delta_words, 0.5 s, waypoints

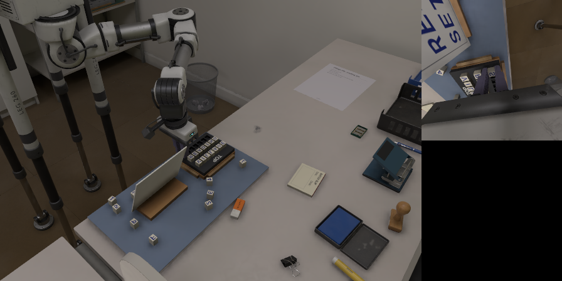R -78 690 748, 9 99 10, -76 0 65, 15. Camera 1494, 0 65 76, 100 -1 0

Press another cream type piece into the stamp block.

R down 10 close 15
